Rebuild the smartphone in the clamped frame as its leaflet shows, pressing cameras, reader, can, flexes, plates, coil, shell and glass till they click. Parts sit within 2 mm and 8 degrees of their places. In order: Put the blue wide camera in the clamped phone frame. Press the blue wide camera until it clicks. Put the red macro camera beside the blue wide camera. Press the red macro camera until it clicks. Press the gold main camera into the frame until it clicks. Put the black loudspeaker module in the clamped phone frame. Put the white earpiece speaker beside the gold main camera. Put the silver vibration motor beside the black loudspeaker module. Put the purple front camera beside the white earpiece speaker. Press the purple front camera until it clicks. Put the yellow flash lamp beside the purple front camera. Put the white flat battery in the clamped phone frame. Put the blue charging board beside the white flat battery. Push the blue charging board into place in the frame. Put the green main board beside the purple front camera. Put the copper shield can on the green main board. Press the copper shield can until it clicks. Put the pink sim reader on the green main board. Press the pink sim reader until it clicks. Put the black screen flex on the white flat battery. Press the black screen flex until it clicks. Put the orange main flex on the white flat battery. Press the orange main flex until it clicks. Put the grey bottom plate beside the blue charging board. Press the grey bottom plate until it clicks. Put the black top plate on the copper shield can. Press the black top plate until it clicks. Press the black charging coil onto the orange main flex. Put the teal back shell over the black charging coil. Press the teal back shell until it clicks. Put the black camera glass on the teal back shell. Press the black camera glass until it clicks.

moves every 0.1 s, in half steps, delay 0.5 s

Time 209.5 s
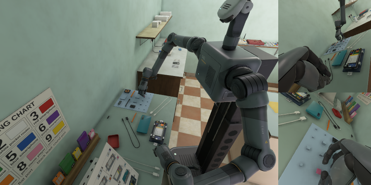C536 R506704525500600500450500413005t517531608i525562609m506544575r487540567e569588554 L525671358490590543538543419000t516459623i524448625m506449624r487448621e620641336

R500514500
R500516498500500502500
R500514498
R500510502 Lt500498499
hold
hold
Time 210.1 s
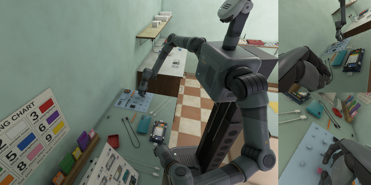C536 R506706525500600500450500413005t517531608i525562609m506544575r487540567e569589554 L525671358490590543538544419000t516459623i524448625m506449624r487448621e620641336

Li500502500
Rt501503500i500497500
Rt500505500i499495500
Li500502499
Rt500503500i500495500 Li500502499
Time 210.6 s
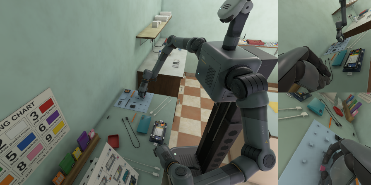C536 R506709525499600500450500413005t517531608i525562609m506544575r487540567e568591554 L525671358490590543538544419000t516459623i524448624m506449624r487448621e620641336

Rt500498500i500499500
Rt501500499i500498499m500500499r500500499 Lt501497499
Rt501503498i500497498m500500497r500500497
Rt501504498i500496498
R500498498t501505498i500495498m500500497r500500497
R500488498m500500497r500500497
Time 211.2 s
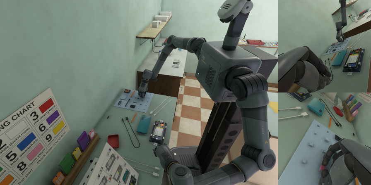C536 R506709525499600500450500413000t517534608i525557609m506544575r487540567e568591554 L525671358490590543538544419000t516459623i524448625m506450624r487448621e620641336

R502476494t501506498i500494497m500500497r500500497
R508470471t501507497m500500497r500500497
R516474443502500500500
R525484418i500493496m500500497r500501497
R530494402502500500500
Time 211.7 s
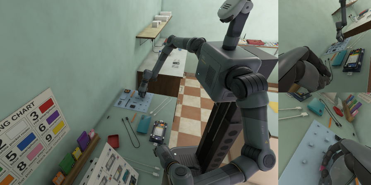C536 R506708524499600500450500413000t517534607i525556609m506544571r487540563e569591554 L525671358490590543538544419000t516459623i524448625m506450624r487448621e620641336

R531498394502500500500m500500497r500501498
R531498394502498500500
R531498394502500500500
R531498394502500500500m500501499r500501499 Lt501496500i500503499
R533498394502500500500
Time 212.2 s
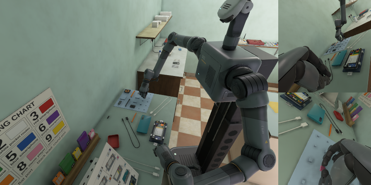C536 R510703510499600502450501413000t517534608i525556609m506544567r487541558e570587555 L525671358490590543538544419000t516459623i524448625m506450624r487448621e620641336

R531498394504500502500
R533498394 Lt500497499
R531498394502500500500 Lt500498499i500502499
R531498396502500500500
R529498398502500502500 Lt501497499
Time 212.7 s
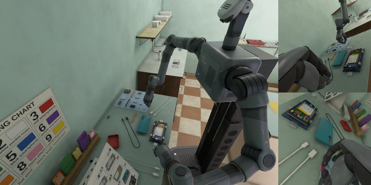C536 R518702481499600504450503413000t517534608i525556609m506544564r487542557e565593552 L525671358490590543538543419000t516459623i524448625m506450624r487448621e620641336

R528500408502500502500e465544448 Li500503499
R523504422
R515512451
R509518477
R503512492500500500500
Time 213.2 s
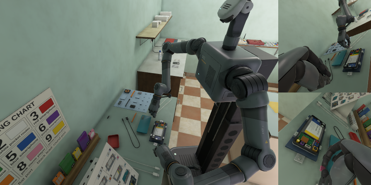C536 R526702454499600507450505413000t517534608i525556609m506545564r486543556e558603544 L525671358490590543538543419000t516459623i524448625m506449624r487448621e620641336

hold
hold
hold
R498502500498498496500
R498504500496496494500
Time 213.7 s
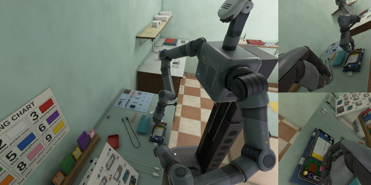C536 R531704437498600508450506414000t517534608i525556609m506545564r486543556e552613534 L525671358490590543538544419000t516459623i524448625m506449624r487448621e620641336

R498506500496496496500
R498506500496498498500
R500506500
hold
R500502500
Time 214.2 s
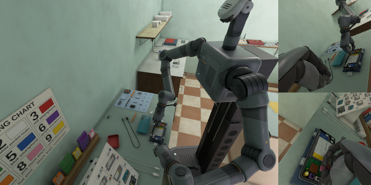C536 R531705436500600507451506413000t517534608i525556609m506545564r486543556e552614533 L525671358490590543538544419000t516459623i524448625m506449624r487448621e620641336

hold
hold
R502500500502502500500
R502500502
hold
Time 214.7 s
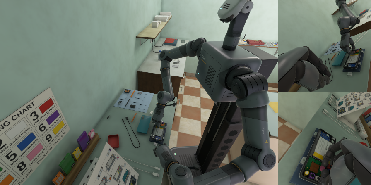C536 R531706436501600505452505412000t517534608i525556609m506545564r486543556e552614533 L525671358489590543538544419000t516459623i524448625m506449624r487448621e620641336

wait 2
R500500500t501503499i500496498
Rt501500500i500499500 Li500502499
Rt500499500i500501500
Rt500498500i500502500
Rt500497500i501503500
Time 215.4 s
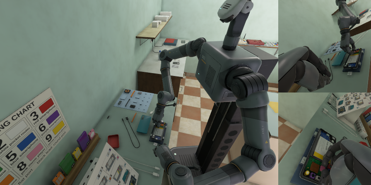C536 R531706437501600505451505413000t517534608i525556609m506545564r486543556e552614533 L525671358490590543538544419000t516459623i524448625m506449624r487448621e620641336

Rt500497500i500503500
hold
hold
hold
hold
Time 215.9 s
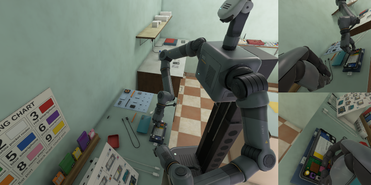C536 R531706437501600505451505413002t517533608i525557609m506545564r486543556e552614533 L525671358490590543538544419000t516459623i524448625m506449624r487448621e620641336

R500496500
R500490500
R500490500t500501500i500501500m500499504r500499504
R500494500m500499507r500498506
Rm500499507r500498507
Rt500501500m500500506r500499505
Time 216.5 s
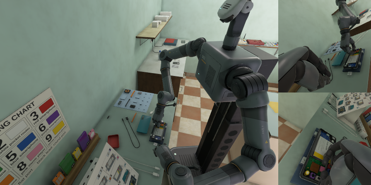C536 R531706437501600505451505413005t517531607i525560609m506545564r486543556e552614533 L525671358490590543538544419000t516459623i524448625m506449624r487448621e620641336

Rm500500504r500500504
R500500500500506502500t500505500i499494500m500500503r500500503 Li500503499
R500500502498516502500
R502502502494526502500t500504500i499494499
R502504502492532505500t500503500i499494499
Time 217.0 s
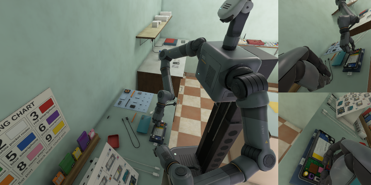C536 R531705437501600505451505413004t517531608i525561609m506543571r487540563e552613534 L525671358490590543538544419000t516459623i524448625m506449624r487448621e620641336

R502502500494532504500t500503500
R502502500494530504500t500503500e530528500
R500504500496520502500t500504500
R500506500498508500500t500500499
R500508500t501502498i500496498m500500499r500500499
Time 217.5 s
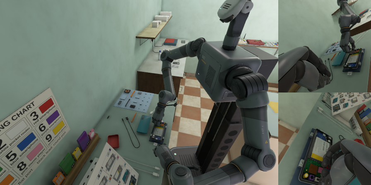C536 R531705437501600503442503419000t517536608i525555609m506543575r487540567e556617535 L525671358490590543538544419000t516459623i524448625m506449624r487448621e620641336

R500514500i500497499m500500497r500500497
R500518500
R500522502t501503500i500497499m500500497r500500497
R500524504t501505499i500495498m500500497r500500497
Rt501506498i500495497m500500497r500500497
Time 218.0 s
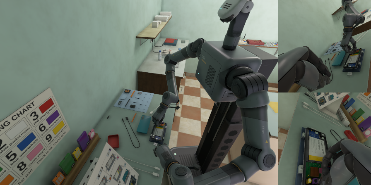C536 R532706437498600499425498433000t517539608i524551609m506543575r487540567e564623535 L525671358490590543538544419000t516459623i524448625m506449624r487448621e620641336

R500516504m500500497r500500497
R500500504m500500497r500500497
R500488504t501506499m500500497 L498500500
R500482502m500500497r500501498
R502484502
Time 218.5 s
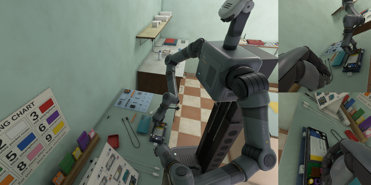C536 R531707436498600499426498433000t517539606i524550608m506543570r487540563e564624535 L526671358489590543538544419000t516459623i524448625m506449624r487448621e620641336

R502492500m500501498r500501499
Rr500501499
Rm500501499r500501499
Rr500501499
R498494502t502504498i500496498m500500501r500501500
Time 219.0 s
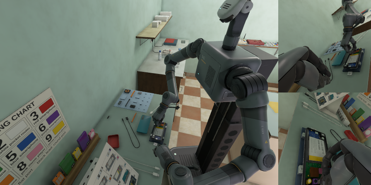C536 R531705437499600499425498433000t517540607i524549608m506544566r487541558e564623536 L525672358490590543538544419000t516459623i524448625m506449624r487448621e620641336

R498482506t501499499i500503499m500499505r500499504
R493480512500506500500t500493500i501510500m500499509r500500506
R485486519502518500500t500491501i501511501m500501507r500498508
R476494530504528498500t500493501m500500506r500498506
R471498540502532496500e507494510
